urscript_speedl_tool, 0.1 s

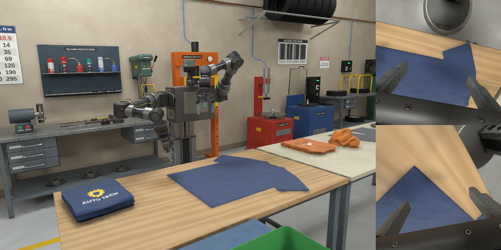R -123 503 1594, 25 95 17, -6 -16 98, 110. L 116 259 1815, 0 100 0, 87 0 49, 110. Base. Camera 621, -1 19 98, 100 3 0

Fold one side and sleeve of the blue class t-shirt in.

speedl(in_tool([-0.016, -0.038, -0.009, 0.09, 0.40, -0.65]), a=5) # right
rq_move(0) # right
speedl(in_tool([0.000, 0.000, 0.000, 0.00, 0.00, 0.00]), a=5) # left
rq_move(0) # left
set_base([0.000, 0.000, 0.00])
